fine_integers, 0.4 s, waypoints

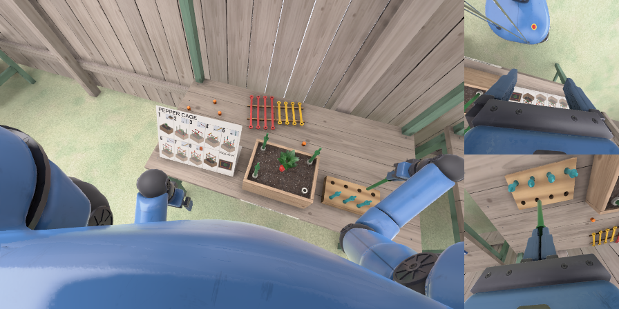R 470 -532 973, 25 -4 -97, 13 99 -1, 8. L 212 238 981, 0 0 -100, 0 100 0, 94. Base. Camera 91 12 1699, 43 9 -90, 19 -98 0
47003,-53179,97274,1926,28753,-388,779,21226,23824,98127,5,-31409,-11,9400,0,0,0

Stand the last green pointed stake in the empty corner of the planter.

43915,-38924,101026,1901,28775,-299,0,21210,23834,98150,5,-31416,2,9400,6,-16,-3
